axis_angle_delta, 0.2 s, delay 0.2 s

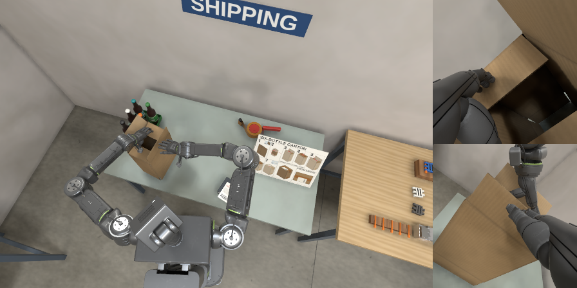R 483 94 1115, 2 5 -100, 46 89 5, 25, tips 47 87 63, 23 120 81, 4 129 86, -15 122 82, -33 103 71. L 576 271 1055, 0 -1 -100, -92 39 0, 81, tips 13 31 89, 17 -110 90, 3 -111 91, -11 -111 88, -26 -105 69. Base. Camera -2 -153 2370, 40 1 -91, 4 -100 0

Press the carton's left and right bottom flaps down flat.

right position: 0.5 0.7 0.0; gripper: 2.5; index: 0.0 0.0 0.0; middle: 0.0 0.0 0.0; ring: 0.1 -0.1 0.0
left position: 0.0 0.1 -0.4; rotation: -0.89 -0.42 0.16 0.1; thumb: 0.0 -0.1 0.1; index: 0.1 0.0 -0.1; middle: 0.0 0.3 0.2; ring: 0.0 0.0 0.0; little: 0.0 -0.1 0.0
base: 0.0 0.0 0.0
